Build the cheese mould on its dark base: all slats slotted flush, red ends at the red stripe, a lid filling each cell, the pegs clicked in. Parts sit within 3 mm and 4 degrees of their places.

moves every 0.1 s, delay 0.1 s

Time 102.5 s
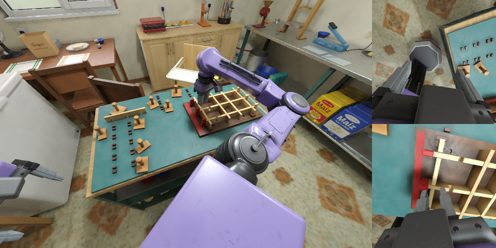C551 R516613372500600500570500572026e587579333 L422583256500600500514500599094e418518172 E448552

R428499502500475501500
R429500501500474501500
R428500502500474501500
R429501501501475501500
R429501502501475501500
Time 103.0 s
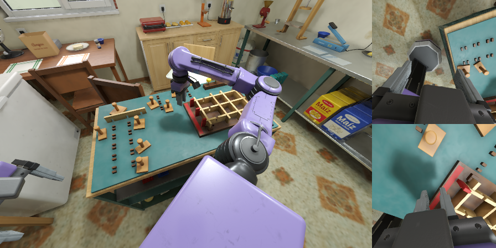C551 R489613372500600500542500591026e567573347 L422583256500600500514500599094e418518172 E448552

R429502502501475501500
R429503502500475500500
R428503502500474500500
R428503502500474501500
R429504502501474501500
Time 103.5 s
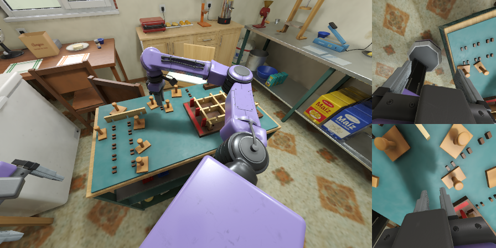C551 R464614372501600499513501599026e548569353 L422583256500600500514500599094e419518172 E448552

R429504502501475501500e431502500
R429505502501475501500
R430505502501476501500
R435505502501477501500
R444505502501480501500
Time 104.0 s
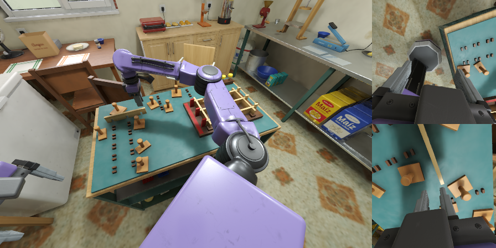C551 R437615372501600500479501598026e521569353 L422583256500600500514500599094e419518172 E448552

R462503502501486501500
hold
R493500502
hold
hold
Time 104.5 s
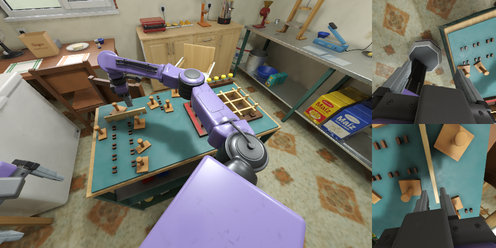C551 R425616372500600500464500593026e505569348 L422583256500600500514500599094e418518172 E448552

hold
R498519500
R497538500e497519501
R497549500e498525501
R498547500
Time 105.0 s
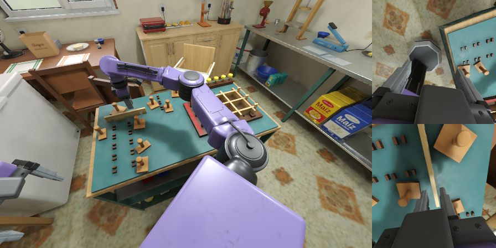C551 R424625372500600500465500593026e505573348 L422583256500600500514500599094e418518173 E448552

R499535500
R500522499
R500511499
R500505500
hold
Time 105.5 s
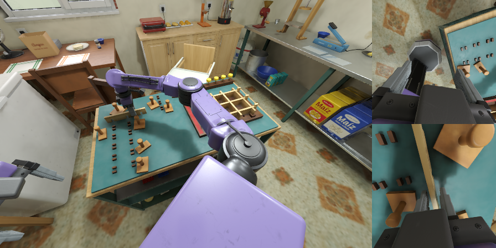C551 R424634372500600500465500594026e505577348 L422583256500600500514500599094e418518172 E448552

R500501500500500500474
hold
hold
R500500500
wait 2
R501481500
R504461500500498500500
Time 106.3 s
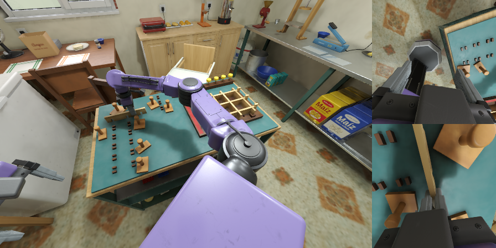C551 R424634372500600500465500594009e505577348 L422583256500600500514500599094e418518172 E448552

R514443501500494500500e514476505
R527437502500489500500e525477509
R543442504500482500500
R555450506499477500500
R566461507499472499500
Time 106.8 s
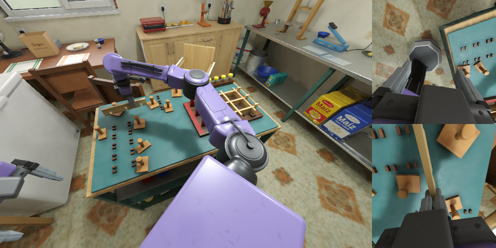C551 R432614373499600501453499588009e515569352 L422583256500600500514500599094e419518173 E448552

R572470508499470499500
R576478507500468499500
R578484507500467499500e570508501
R579491507500466499500
R580495508499466499500
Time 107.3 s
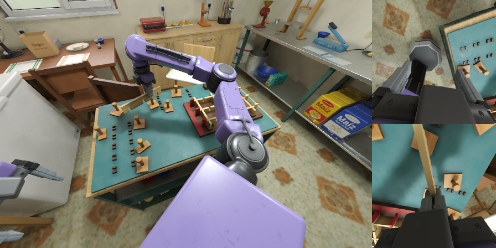C551 R459604376499600501422499563009e541569354 L422583256500600500514500599094e418518172 E448552

R580498508499466499500
R580501508499466499500
R579504507500466499500
R579507507500466499500
R579510507500467499500
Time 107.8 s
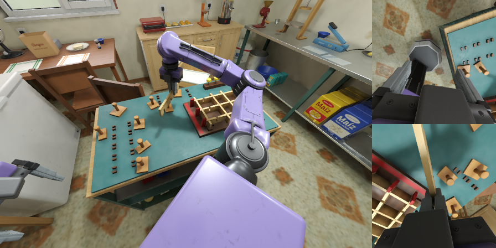C551 R486603380499600500404499527009e562572350 L422583256500600500514500599094e418518172 E448552

R579512507500467499500
R578516507499467499500
R575520507499468500500
R565525506499472500500
R552527505500478500500
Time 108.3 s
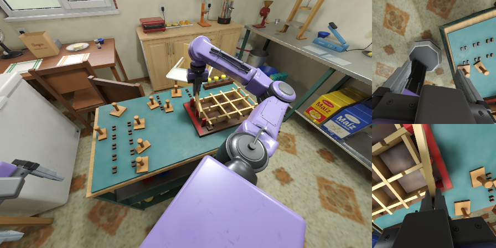C551 R519609383500600500402500479009e586577334 L422583256500600500514500599094e418518172 E448552

R534521503500486499500
R518512501500492499500
R507505500
hold
hold
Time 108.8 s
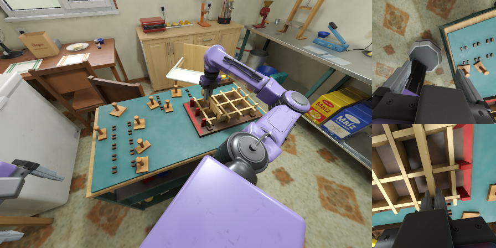C551 R530615384500600500407500464009e590579329 L422583256500600500514500599094e418518172 E448552

hold
hold
R500502500
R499504500
R499506501
R499506501
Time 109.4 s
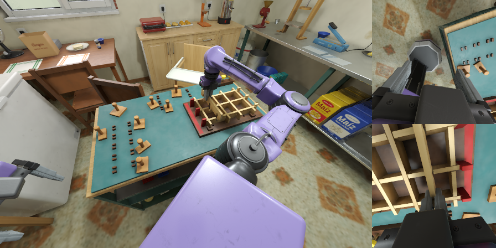C551 R530617384500600500407500464009e590579329 L422583256500600500514500599094e418518172 E448552

R500505500
hold
R500502498
R500503498
R500505499
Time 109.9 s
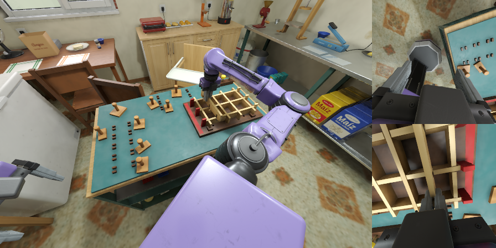C551 R530618384500600500407500464009e591579329 L422583256500600500514500599094e418518172 E448552

R500506500
R500507500
R500507500
R500507500
R500508500
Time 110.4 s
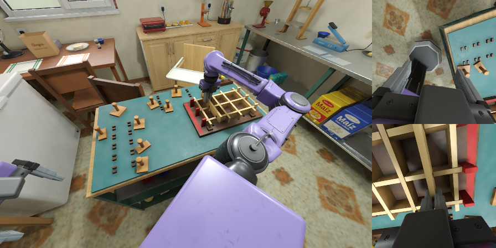C551 R530621384500600500407500464009e591580328 L422583256500600500514500599094e418518172 E448552

R499507500
R498507500
R499505500
R502503501
R502502500
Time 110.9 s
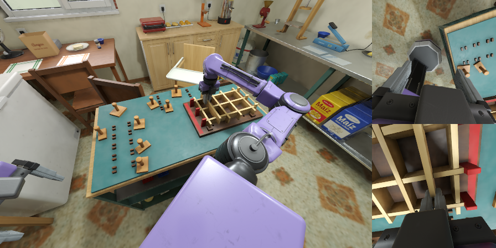C551 R529623384500600500407500464009e591580328 L422583256500600500514500599094e418518172 E448552

R500501500
R498501499
R499501499
R500502500
hold
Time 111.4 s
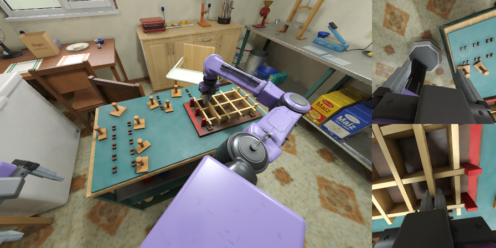C551 R529624384500600500407500464009e591580328 L422583256500600500514500599094e418518172 E448552

hold
hold
R500506500e501498499
R500512500e502498498
R500514499
R501513500500500500512
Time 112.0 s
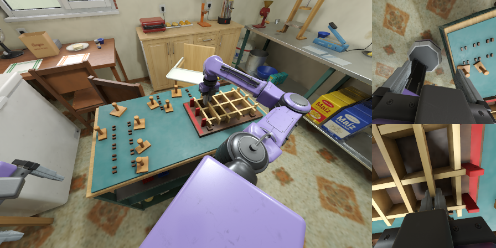C551 R530626384500600500407500464009e591580328 L422583256500600500514500599094e418518172 E448552

hold
R500504500
R500502500
hold
hold
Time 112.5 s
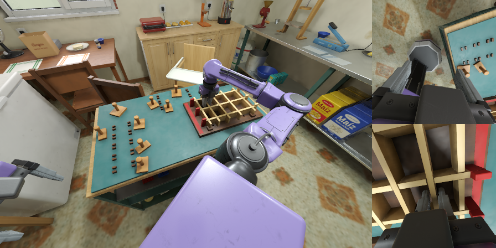C551 R530629384500600500407500464021e591580328 L422583256500600500514500599094e418518172 E448552

hold
R499482500
R497465502500501500521
R488455510500502500500
R477457520500504500500
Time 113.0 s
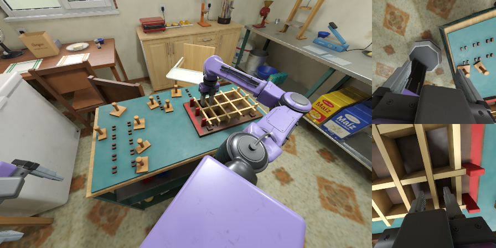C551 R529623385500600500407500464042e591579328 L422583256500600500514500599094e418518172 E448552

R463467532500505500500
R453477541500507500500
R446486546500508500500
R444492548501509500500
R443497548501509500500
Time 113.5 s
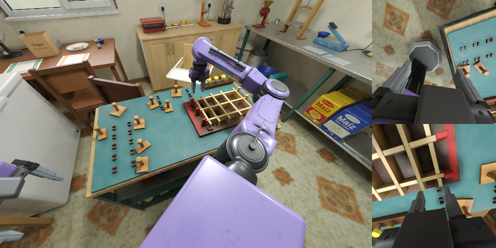C551 R514612398500600499404500472042e577575341 L422583256500600500514500599094e419518172 E448552

R443500549501509500500
R443503549501508500500
R444506549501508500500
R449507544502508500500e418496514
R456507538502507500500
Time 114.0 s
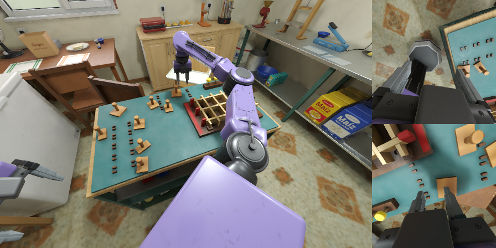C551 R490613418500600499401500484042e543570354 L422583256500600500514500599094e419518172 E448552

R471505525
hold
hold
hold
R500500501
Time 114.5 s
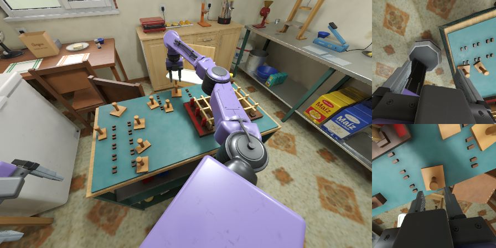C551 R483614424500600500401500488042e529570354 L422583256500600500514500599094e419518172 E448552

hold
hold
R500509499
R500519499
R500530499
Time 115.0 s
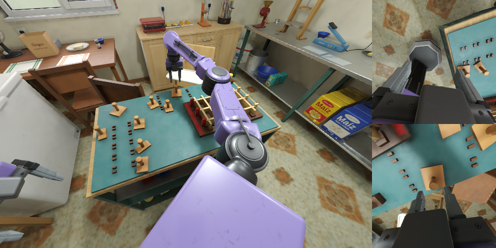C551 R483615424500600500401500488042e529570354 L422583256500600500514500599094e419518172 E448552

R500535499
R500530500
R501522500
R500512500
hold
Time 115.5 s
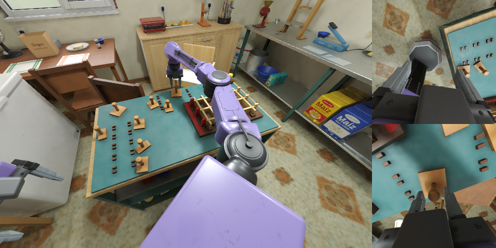C551 R483627424500600500401500488042e531574355 L422583256500600500514500599094e418518172 E448552

hold
R500500499500500500460
R500500499500500500460
R500500500500500500469
hold
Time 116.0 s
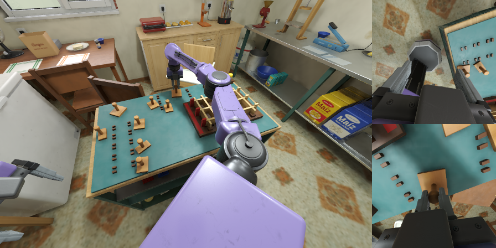C551 R483627424500600500401500488023e531575355 L422583256500600500514500599094e419518172 E448552

hold
hold
R501481499
R503462499500502500500
R512444496500506500500e511482499
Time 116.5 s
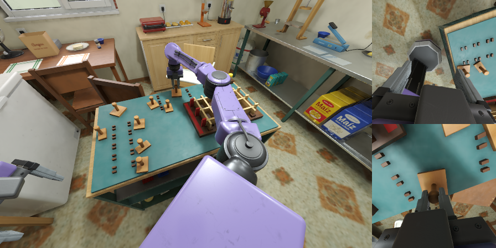C551 R483625424500600500401500488022e531574354 L422583256500600500514500599094e419518172 E448552

R524438492500511500500e523482499
R539443488500516500500
R551454486500521500500
R558468484499524500500
R560479483499526500500
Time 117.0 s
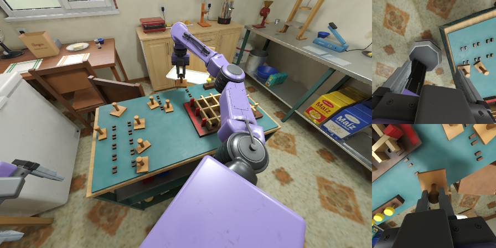C551 R495604421500600501400500505022e541568354 L422583256500600500514500599094e419518172 E448552

R561487482499526500500
R561492482499527500500
R561497482499527500500
R561500482499527500500
R561504482499526499500
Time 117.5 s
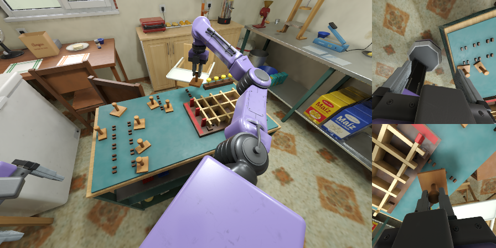C551 R520600414499600501409499542022e566570348 L422583256500600500514500599094e418518172 E448552

R561505482499526500500
R561507482499526500500
R561508482499527500500
R561510482500527500500
R561511482500527499500e533514471
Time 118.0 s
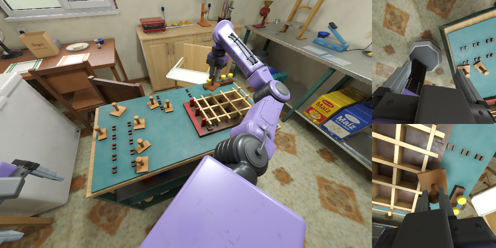C551 R543602408499600500429499571022e581577338 L422583256500600500514500599094e418518172 E448552

R561513482500527499500e531513469
R560513482499526499500e528511469
R557513483499525500500e524511471
R551512485499522500500e520508474
R536509489500515500500
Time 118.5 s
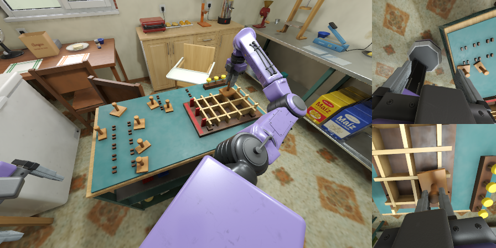C551 R564607402500600500455500589022e590581329 L422583256500600500514500599094e418518172 E448552

R520505494500509500500
R508502497
hold
hold
hold
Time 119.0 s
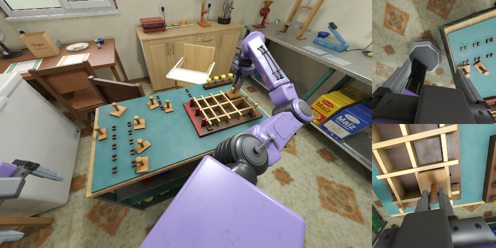C551 R571609400500600500464500593022e594583324 L422583256500600500514500599094e418518172 E448552

R500502500502499503500
R500505500503499505500
R500506500503499505500
R500506500
R502504499
R504503498
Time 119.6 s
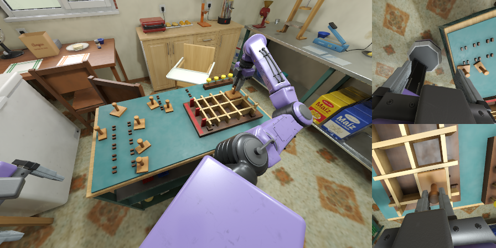C551 R571611400495600503464496593022e594586323 L422583256500600500514500599094e418518172 E448552

R502503499499500497500
R500504500497500495500
R498503501497500494500
hold
R499501500
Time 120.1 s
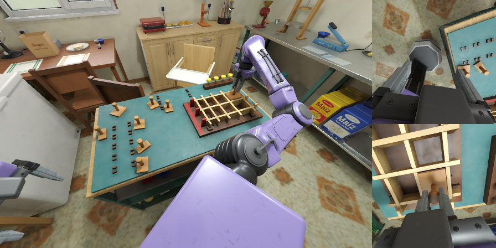C551 R571612400499600501464499593022e594585324 L422583256500600500514500599094e418518172 E448552

hold
hold
hold
R499508500
R499517501
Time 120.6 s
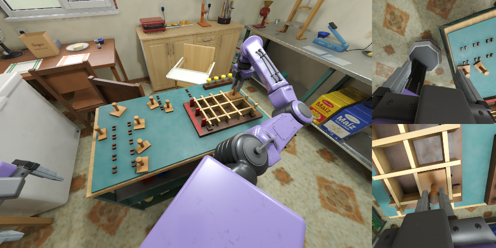C551 R571612400500600500464500593022e594584324 L422583256500600500514500599094e418518172 E448552

R499524500
R499526500
R499521500
R500516500500500501514
R500509500
